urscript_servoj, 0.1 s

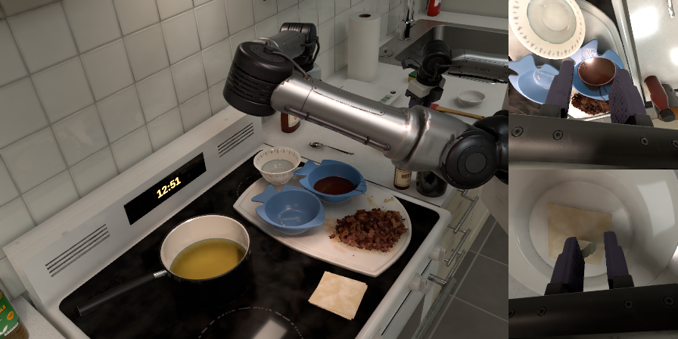R joints 76 4 -76 80 -115 91 45, 565 81 991, 19 9 -98, 45 -89 0, 25. L joints -17 115 16 111 -68 79 39, 421 453 1127, 0 0 -100, 21 -98 0, 40. Torso joints 422. Base. Camera -595 606 1677, 81 -1 -58, -9 -99 -10
servoj([1.3250, 0.0757, -1.3339, 1.3894, -2.0049, 1.5895, 0.7835]) # right
rq_move(188) # right
servoj([-0.3045, 2.0140, 0.2809, 1.9365, -1.1916, 1.3761, 0.6725]) # left
rq_move(145) # left
set_torso([0.422])
set_base([0.000, 0.000, 0.0000])

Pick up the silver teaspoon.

set_base([0.000, 0.000, -0.0002])
